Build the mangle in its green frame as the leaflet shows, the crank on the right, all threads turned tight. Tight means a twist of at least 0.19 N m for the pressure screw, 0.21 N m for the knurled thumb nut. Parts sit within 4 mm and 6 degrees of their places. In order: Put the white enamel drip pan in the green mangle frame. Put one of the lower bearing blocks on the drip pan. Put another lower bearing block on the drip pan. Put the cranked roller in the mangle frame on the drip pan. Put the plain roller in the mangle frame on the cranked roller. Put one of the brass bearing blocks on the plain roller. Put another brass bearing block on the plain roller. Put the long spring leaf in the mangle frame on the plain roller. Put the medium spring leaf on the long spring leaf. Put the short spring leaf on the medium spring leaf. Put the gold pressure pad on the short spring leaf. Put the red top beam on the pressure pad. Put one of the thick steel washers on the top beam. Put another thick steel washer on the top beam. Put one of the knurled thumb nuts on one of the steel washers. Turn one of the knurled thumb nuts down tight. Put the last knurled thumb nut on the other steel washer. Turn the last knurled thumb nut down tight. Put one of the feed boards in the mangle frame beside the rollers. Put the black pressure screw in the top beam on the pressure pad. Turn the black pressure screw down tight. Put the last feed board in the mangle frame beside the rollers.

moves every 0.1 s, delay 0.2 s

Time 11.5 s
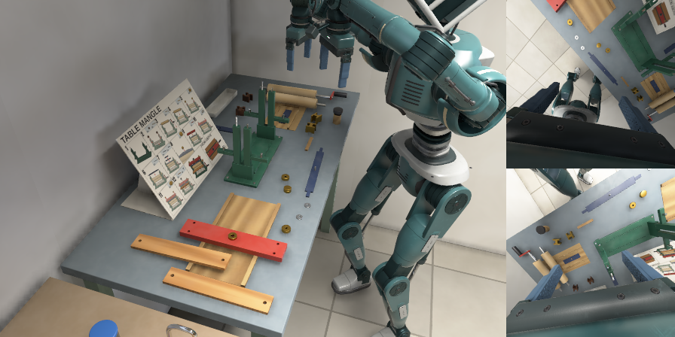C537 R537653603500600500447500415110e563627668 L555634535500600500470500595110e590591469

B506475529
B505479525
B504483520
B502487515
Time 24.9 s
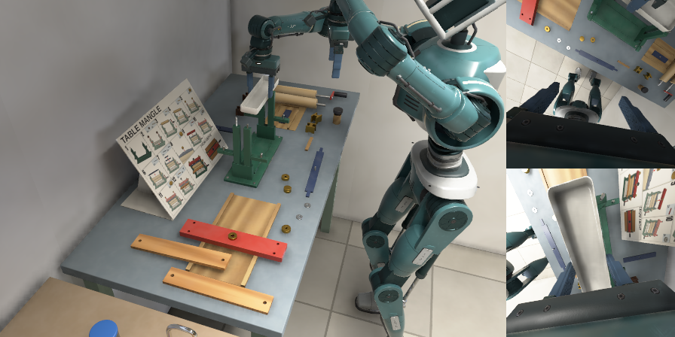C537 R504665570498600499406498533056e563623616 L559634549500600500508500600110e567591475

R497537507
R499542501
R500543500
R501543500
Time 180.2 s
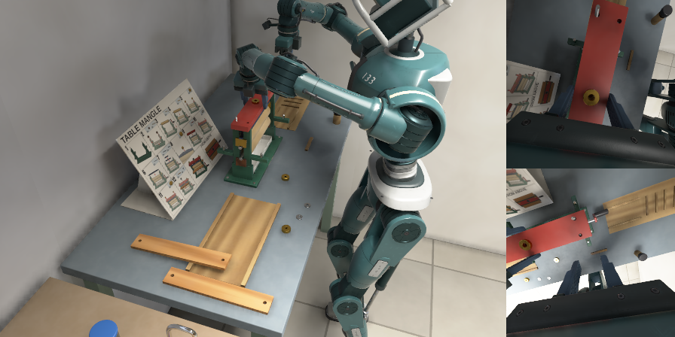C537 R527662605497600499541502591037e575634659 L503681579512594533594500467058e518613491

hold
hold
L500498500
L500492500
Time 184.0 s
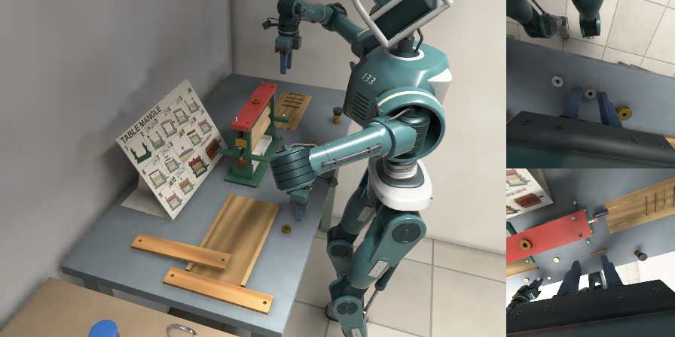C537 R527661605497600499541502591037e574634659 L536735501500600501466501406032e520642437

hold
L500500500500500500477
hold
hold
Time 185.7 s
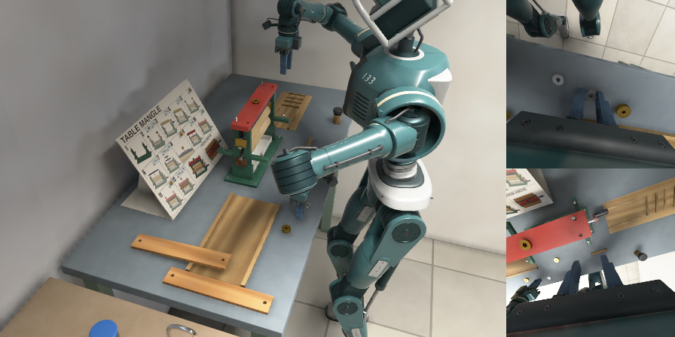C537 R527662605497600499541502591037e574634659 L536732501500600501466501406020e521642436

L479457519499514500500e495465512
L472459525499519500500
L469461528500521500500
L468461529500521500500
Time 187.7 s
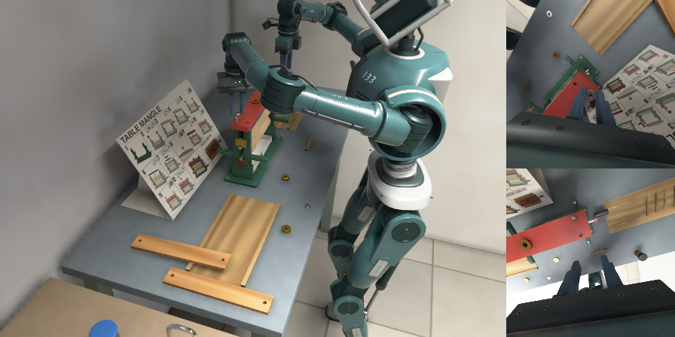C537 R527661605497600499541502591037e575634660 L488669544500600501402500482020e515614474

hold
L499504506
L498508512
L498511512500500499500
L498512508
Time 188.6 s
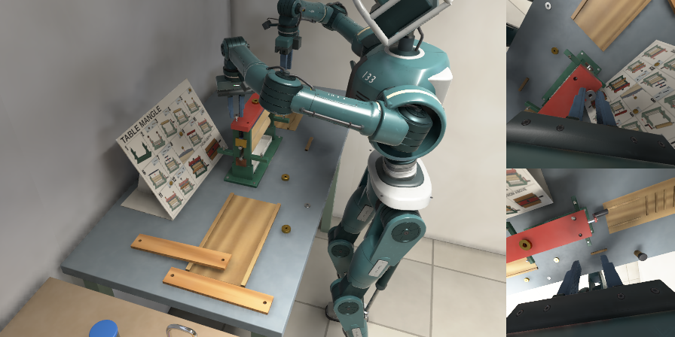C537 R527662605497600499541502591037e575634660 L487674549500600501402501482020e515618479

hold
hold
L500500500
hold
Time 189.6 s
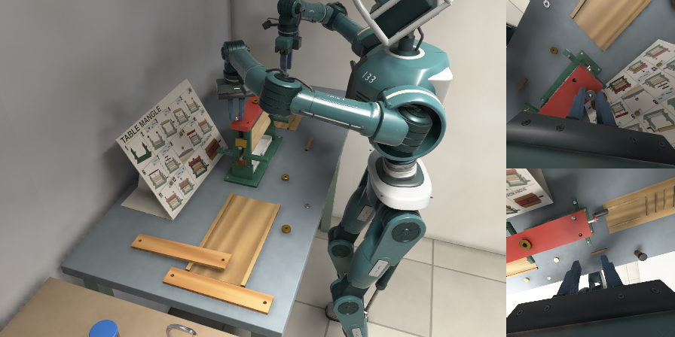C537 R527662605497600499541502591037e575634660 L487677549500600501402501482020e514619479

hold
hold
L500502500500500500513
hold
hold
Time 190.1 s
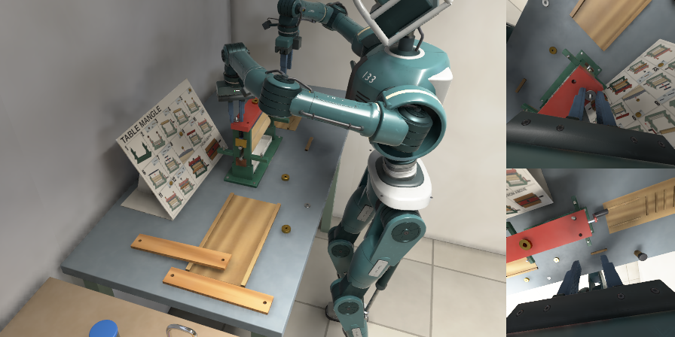C537 R527662605497600499541502591037e575634660 L487678549500600501402500482020e514620479

hold
R501504493500499500507 L500498500
R503512482500497500500 L500491500
R505521468500494499500 L502480495
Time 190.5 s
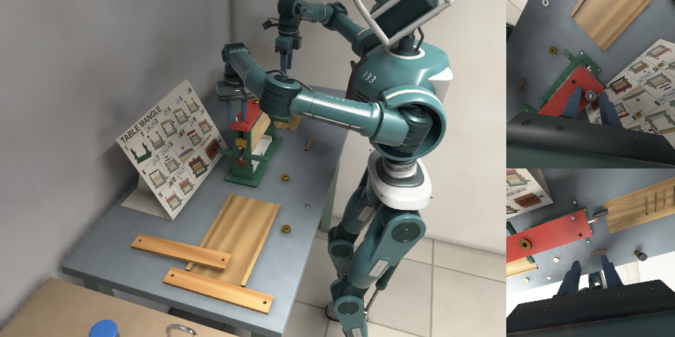C537 R527662605497600499541502591037e575634660 L487678549500600501402500482032e514620479

R507528457500492499500 L505471486
R508533449500490500500 L510473471
R509534448500489500500 L515484455e507486451
R509534447500490500500 L519492445
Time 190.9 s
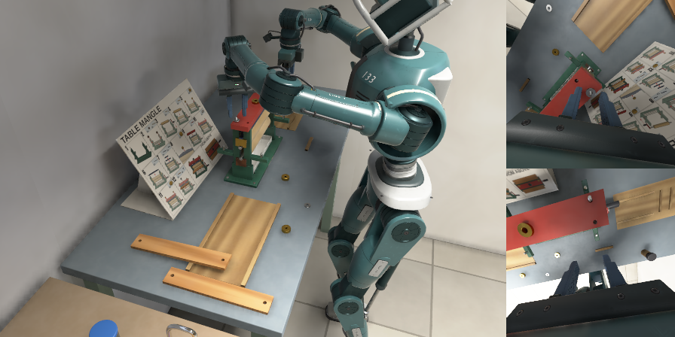C537 R529670593498600499533501594044e566636656 L488670546500600501402500482033e515616475

R508533448500491500500 L521496442
R508533448499491500500e458515459 L521497442
R509534448499491500500e462518456 L521498442
R509534449500491500500e466521452 L521498442
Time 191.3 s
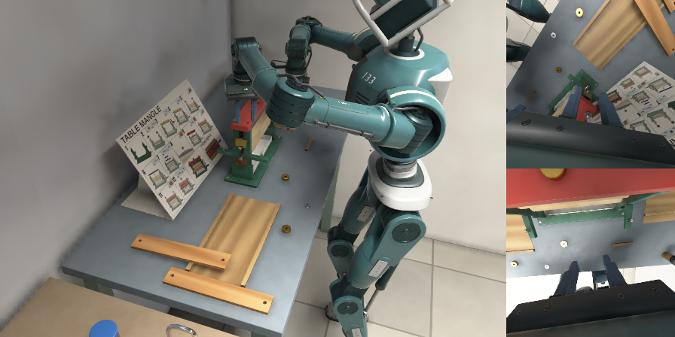C537 R533685570498600500519500598044e546643643 L496665524500600501402500482033e519612452

R508533449500491500500 L521498442
R508533448499491501500 L521498442
R509534448499490501500 L521497442
R509534448499489500500 L521497442e544513455
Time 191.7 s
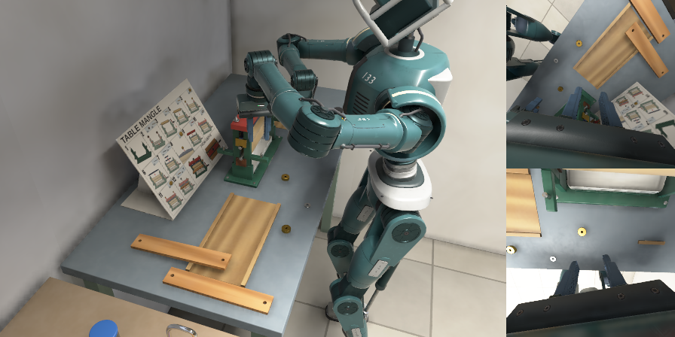C537 R537700547499600500505500600044e531651622 L505664499500600501402500482033e530613428

R508534449500489500500 L521498442e548515459
R507534454500491500500 L519498448
R505534462499493500500 L515498458
R503532476499495500500 L509499473
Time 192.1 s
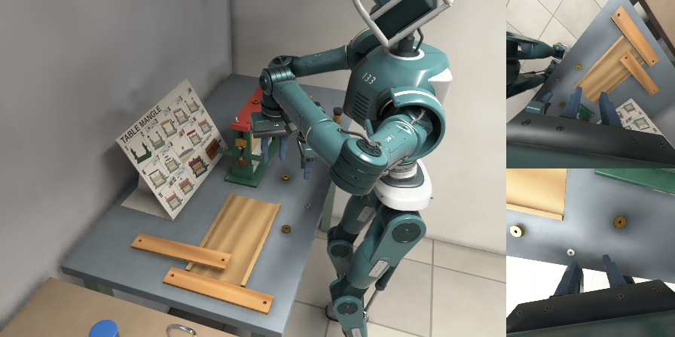C537 R540715524499600500489500599044e525661598 L513663474499600501402500482033e549620408

R500525490 L504500489
R498516499
hold
hold
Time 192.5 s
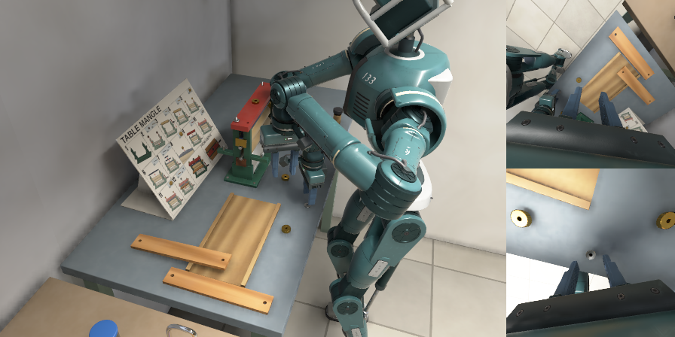C537 R542728513499600500482500598044e527668586 L518663462500600501402500482033e559625401

hold
R500500500
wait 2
R500508500500500500488
R500515500
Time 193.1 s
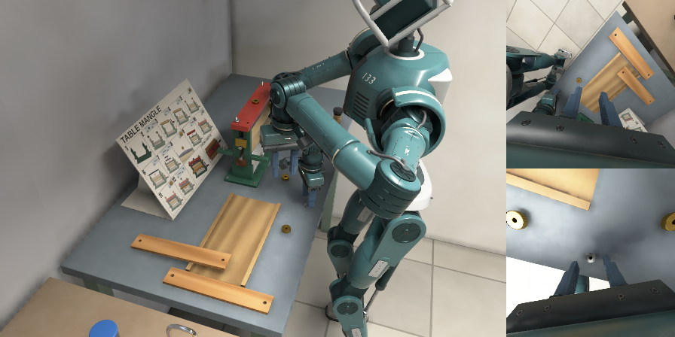C537 R542730513499600499482500598044e527669587 L518663462500600501402500482033e559625401

R500514500
R500509500
R500504500
hold
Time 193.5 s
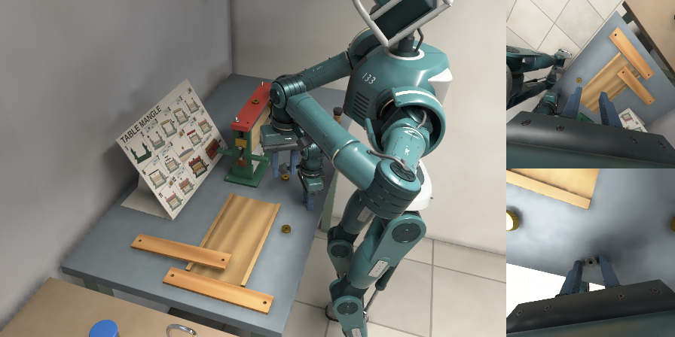C537 R542735513499600499482500598032e528671587 L518663462500600501402500482033e559625401

R500502500500500500477
hold
hold
hold
hold
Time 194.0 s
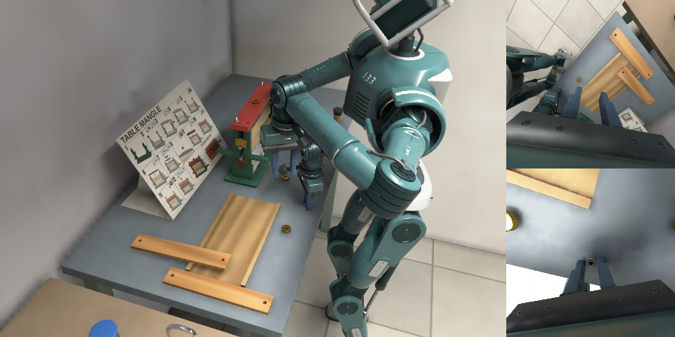C537 R542735513499600499482501598021e528671586 L518663462500600501402500482033e559625401

hold
R500494501
R500485500500500500500
R499470501
R497458506500501500500
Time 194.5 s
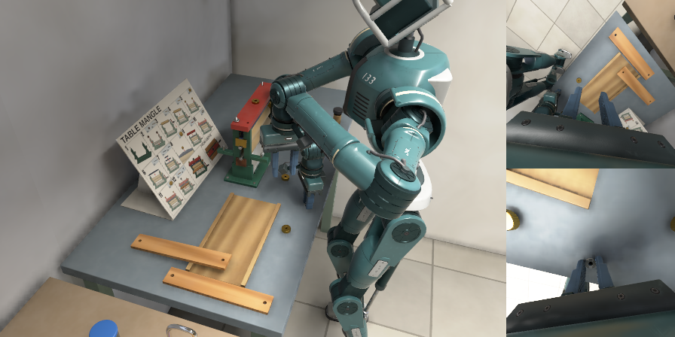C537 R542733513499600499482501598020e528671587 L518663462500600501402500482033e559625401

R493453517500509500500
R490453528500517500500
R487454535501522500500
R486454539501524499500
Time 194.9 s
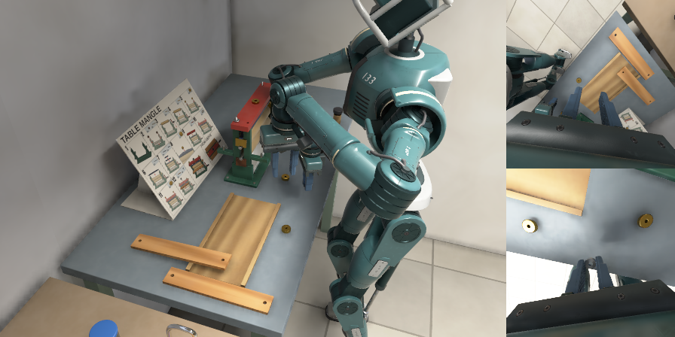C537 R540716518498600498491502600020e525664591 L518663462500600501402500482033e559625401

R485455540500524499500e503474542
R484455541500524500500e505463542
R484455541501524500500e509461542
R485455541501525499500e514462540
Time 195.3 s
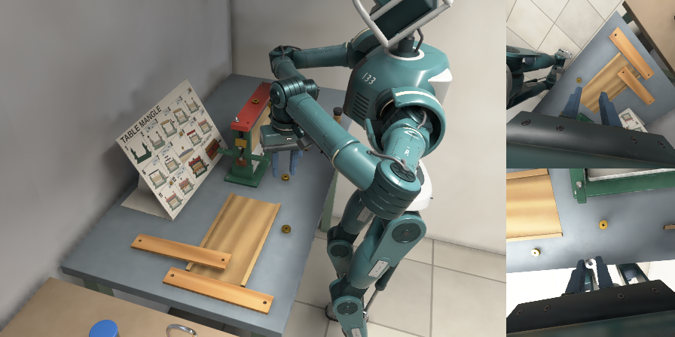C537 R534696534498600498525502597020e525654607 L518663462500600501402500482033e559625401

R485457542501524499500e520461541 Le500499500
R483459544500524500500e525466541
R482463547500523500500
R481468551500523500500e533481538
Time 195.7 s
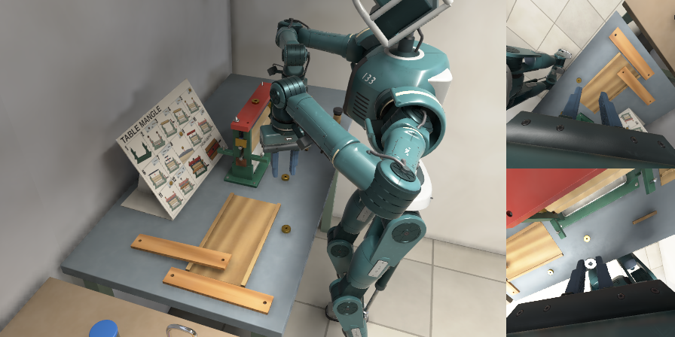C537 R528676552498600499558502582020e531637625 L518663462500600501402500482033e559625401

R480475553501523500500e535482535
R479481554501522500500e534489530
R478489557500523500500
R478497557500524500500
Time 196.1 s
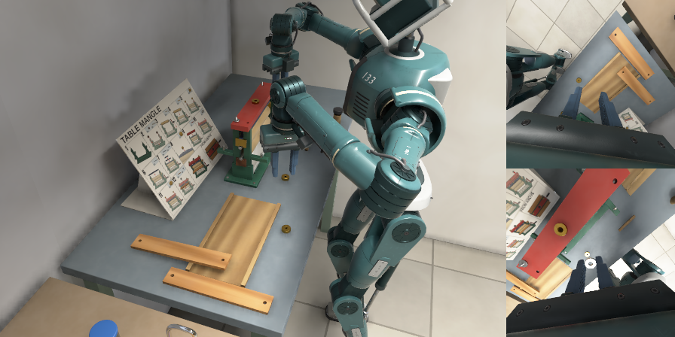C537 R519663575498600499582503557020e545628642 L518663462500600501402500482033e559624401

R479504556501524500500
R482509549501521500500
R488514530501512500500
R495516511
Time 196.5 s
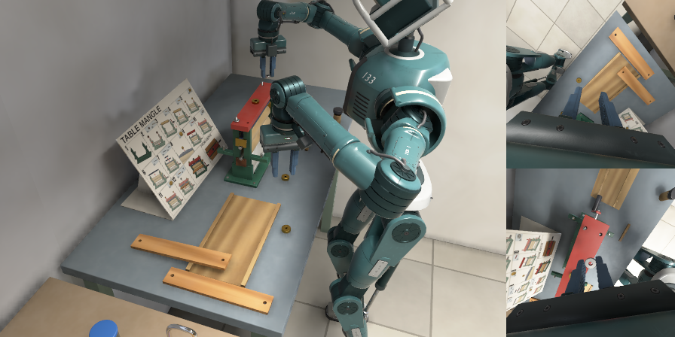C537 R510662599498600499597503525020e559629652 L518663462500600501402500482033e559624401

R499511501
R500504499500500500500
hold
hold
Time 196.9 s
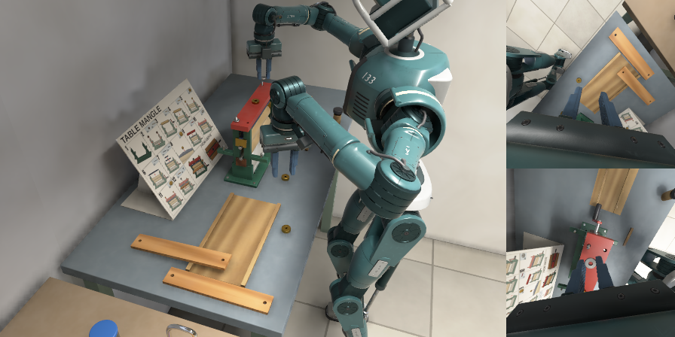C537 R508667604498600500598502519020e563632654 L518663462500600501402500482033e559624401

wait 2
R499503506
R498507512
R498511513
R498512510500500501500
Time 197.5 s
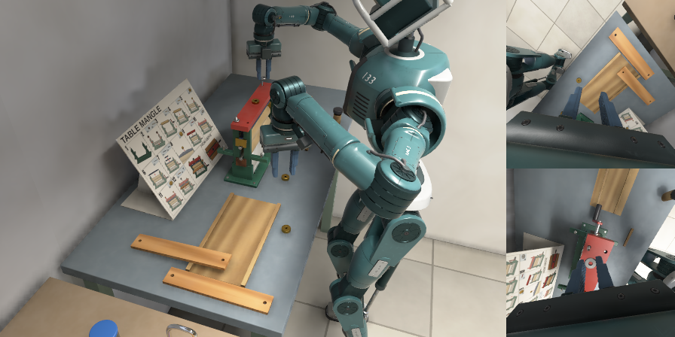C537 R508668606498600499598502519020e563632655 L518663462500600501402500482033e559624401

R499510505
R500506501
R500504500
hold
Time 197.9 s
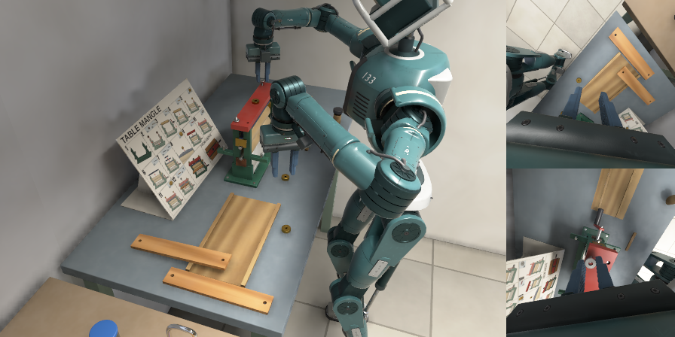C537 R507673609497600499598503519020e566634656 L518663462500600501402500482033e559624401

R500501500
hold
hold
R500505500
R500509500
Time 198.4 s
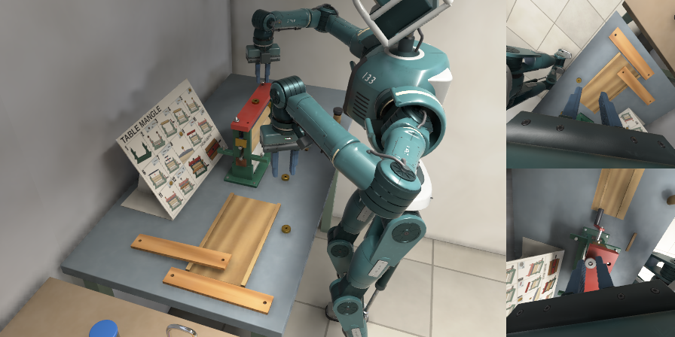C537 R507673609497600499598503519020e566634656 L518663462500600501402500482033e559624401

R500508500
R500505500
R500503500
hold
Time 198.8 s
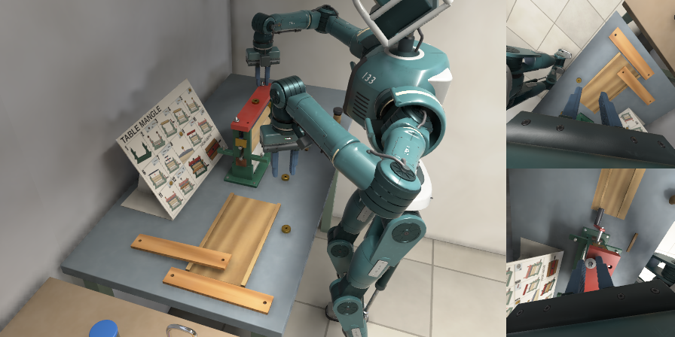C537 R507676609497600499598503519020e566635656 L518663462500600501402500482033e559624401

hold
R500500500
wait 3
R500500500500500500512
hold
hold
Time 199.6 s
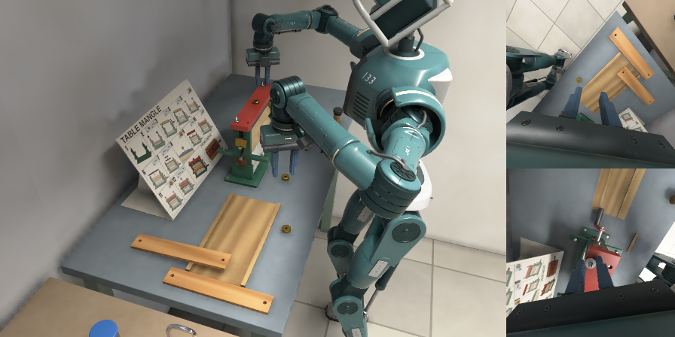C537 R507676609497600499598503519020e566635656 L518663462500600501402500482033e559624401

hold
R500498500 L500504502500498500520
R500491500 L502516506500492500500
R501482499500498501500 L503530512500484500500
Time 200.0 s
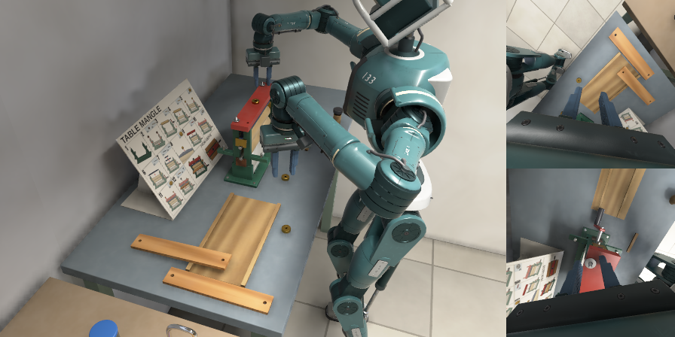C537 R507676609497600499598503519032e566635656 L518663462500600501402500482033e559624401

R504473498500494500500 L505542517500477500500
R510471498500488500500 L506549521500473501500
R516481497500478500500 L506552522500473501500
R521491496500470500500 L506553522500474500500e478508511
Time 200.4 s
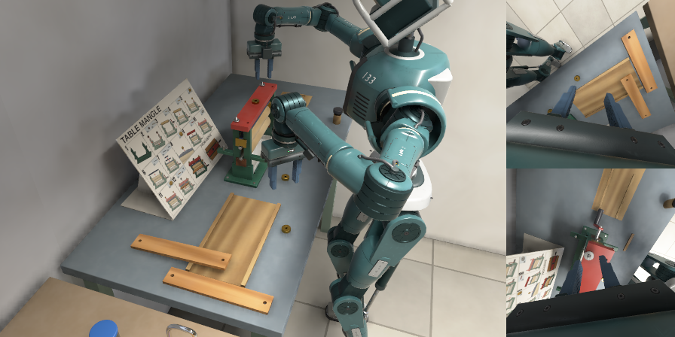C537 R508667609497600499597503525032e566633656 L519677468500600500410500456053e557627402

R523495496500468499500 L506552522501474500500e476509514
R524495495501467499500 L506552522501473501500e474514517
R524495495501467500500 L506552522500472501500e472517518
R522496496500470500500 L505550520500474500500
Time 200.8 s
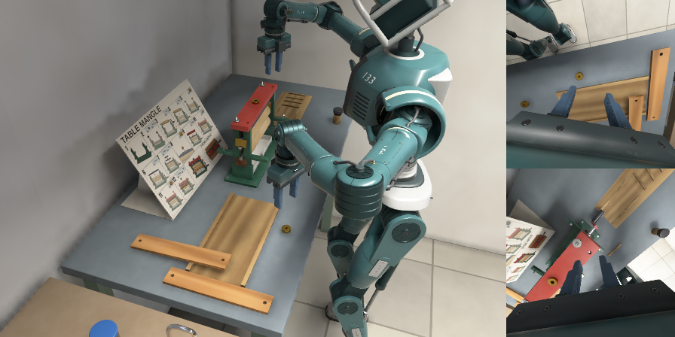C537 R518663607497600499577503564032e570632658 L522700478500600500434500424053e547631406

R518497497500476499500 L504545515501480500500
R513498497500482499500 L503538510501487500500
L500527504500494501500
L500517501
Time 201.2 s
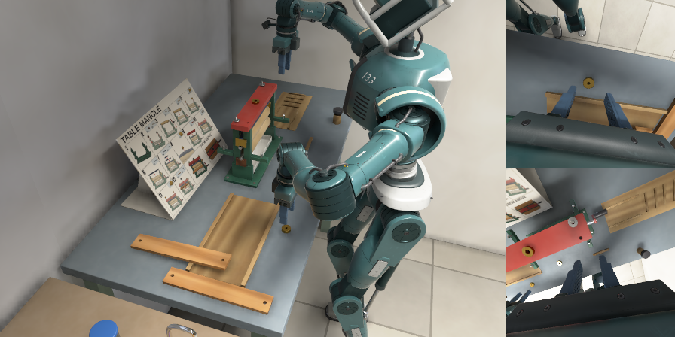C537 R527662605497600500545502589032e574632659 L524721485500600501463501407053e537640415

L500508500
hold
hold
hold
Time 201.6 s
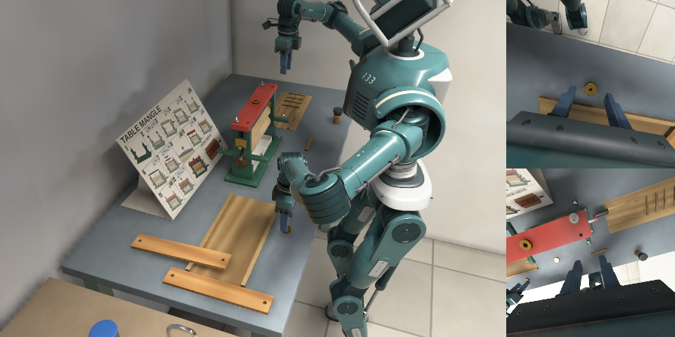C537 R527661605497600500541502591032e575632659 L524728486500600500466500406053e535644417

hold
L500510500501500499488
L500519500
R500500500 L500518500e497507504
L500511500e497503504
L500505499
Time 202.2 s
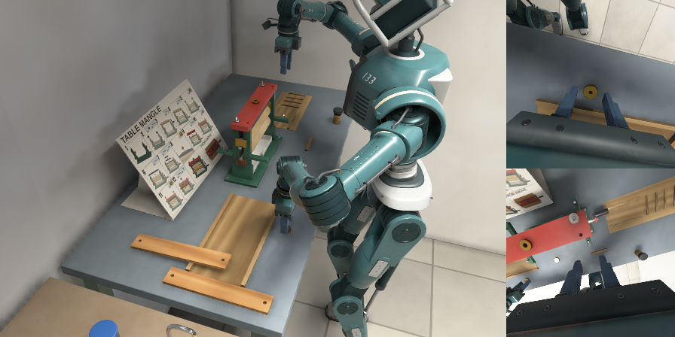C537 R527662605497600500542502591032e575632659 L524732486501600501466501406041e534646417

hold
L500500500
L500500500500500500475
hold
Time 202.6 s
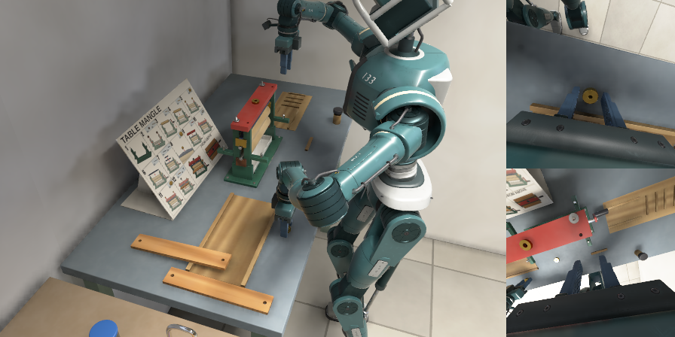C537 R527662605497600500541502591032e575632659 L524735486500600501466501406041e534647418

hold
hold
hold
hold
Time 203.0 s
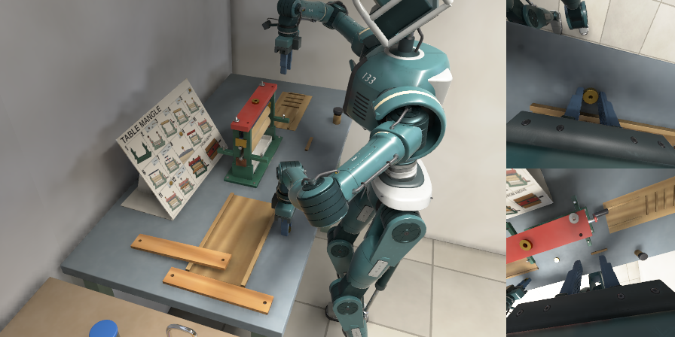C537 R527661605497600500542502591032e575632659 L524735486500600501466501406027e534647418

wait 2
L500493500
L500484500
L499470502
L497459505500499500500
L493453513500491499500e494477504
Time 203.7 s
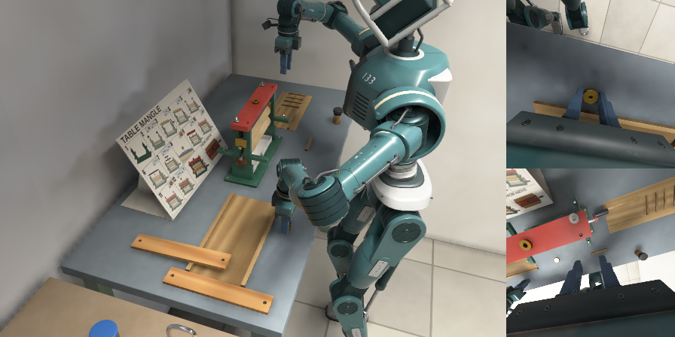C537 R527662605497600500542502591032e575632659 L524731486500600501466501406027e534646417

L489452521500482499500
L486451528500476500500
L484452531500473500500
L483451533500473500500
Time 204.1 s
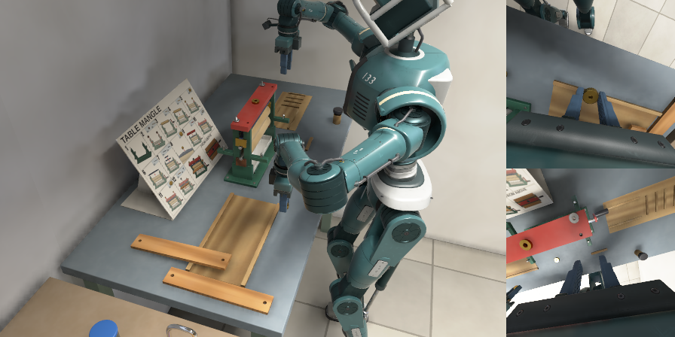C537 R527661605497600500542502591032e575632659 L522712491500600502480502402027e532637419

L482451533500473500500e483472529
L482452533500472500500
L482453534500471500500
L482455536500473500500
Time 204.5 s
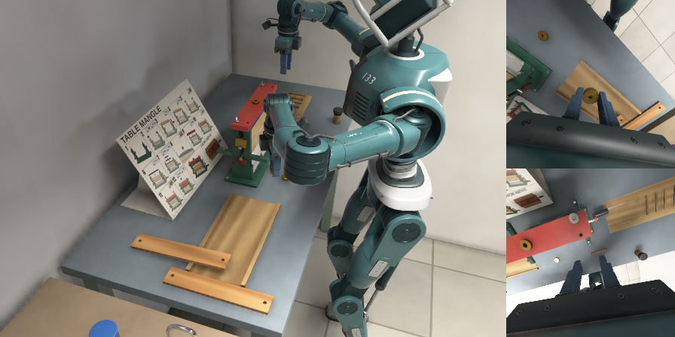C537 R527662605497600500542501591032e575632659 L514691505500600501520501402027e525627430

L480458538501476500500
L478463541501476500500
L476469545500475500500
L473480550500473500500
